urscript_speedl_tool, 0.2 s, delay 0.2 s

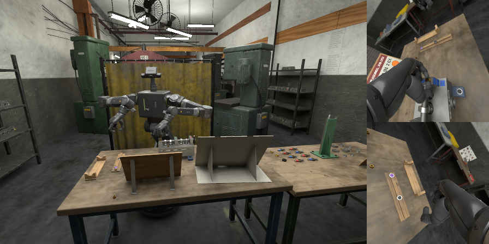R -480 387 1190, -8 99 7, -67 0 -74, 18, tips 17 24 107, 17 70 108, 6 43 74, -10 40 66, -22 39 60. L -177 447 1222, -1 100 0, 84 0 55, 3, tips 17 -34 107, 19 -58 109, 7 -45 69, -10 -42 62, -21 -40 55. Base. Camera 590, 0 26 97, 100 1 0

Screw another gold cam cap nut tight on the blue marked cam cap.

speedl(in_tool([0.000, 0.000, 0.000, 0.00, 0.00, 0.00]), a=5) # right
rq_move(208) # right
set_thumb([0.000, 0.000, 0.000]) # right
set_index([0.000, 0.000, 0.000]) # right
set_middle([0.000, 0.000, 0.000]) # right
set_ring([0.000, 0.000, 0.000]) # right
set_little([0.000, 0.000, 0.000]) # right
speedl(in_tool([0.000, 0.000, 0.000, 0.00, 0.00, 0.00]), a=5) # left
rq_move(255) # left
set_thumb([-0.007, -0.006, 0.000]) # left
set_index([0.005, 0.003, 0.004]) # left
set_middle([0.000, 0.000, 0.000]) # left
set_ring([0.000, 0.000, 0.000]) # left
set_little([0.000, 0.000, 0.000]) # left
set_base([0.000, 0.000, 0.00])
